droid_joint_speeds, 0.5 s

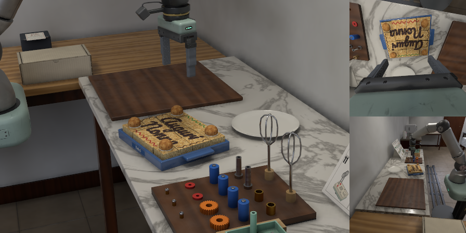R joints 6 30 -33 90 17 65 -56, 510 -267 1008, 0 0 -100, -22 97 0, 110. Torso joints 487. Base. Camera 112 -1574 1441, 26 89 -38, 95 -30 -5

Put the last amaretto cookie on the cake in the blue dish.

done
